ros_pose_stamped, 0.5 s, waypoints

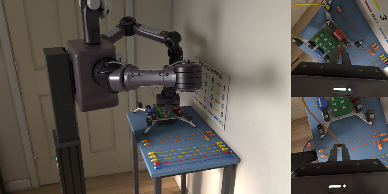R 390 -54 166, 15 45 -88, 95 -32 0, 12. L 536 137 215, 4 2 -100, 57 -82 0, 12. Base. Camera -182 -1215 789, 34 86 -38, 93 -37 -2
right_pose: {position: {x: 0.3903, y: -0.0537, z: 0.1663}, orientation: {x: -0.790, y: -0.563, z: -0.197, w: 0.142}}
right_gripper: {position: 0.0119}
left_pose: {position: {x: 0.5364, y: 0.1368, z: 0.2147}, orientation: {x: -0.955, y: -0.297, z: -0.021, w: 0.007}}
left_gripper: {position: 0.0119}
base: {forward: 0.0000, left: 0.0000, turn_left: 0.000}

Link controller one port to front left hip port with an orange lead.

right_pose: {position: {x: 0.3971, y: 0.0654, z: 0.1875}, orientation: {x: -0.763, y: -0.592, z: -0.206, w: 0.160}}
right_gripper: {position: 0.0000}
left_pose: {position: {x: 0.5183, y: 0.1748, z: 0.2164}, orientation: {x: -0.889, y: -0.454, z: 0.047, w: -0.024}}
left_gripper: {position: 0.0000}
base: {forward: 0.0001, left: 0.0001, turn_left: 0.000}
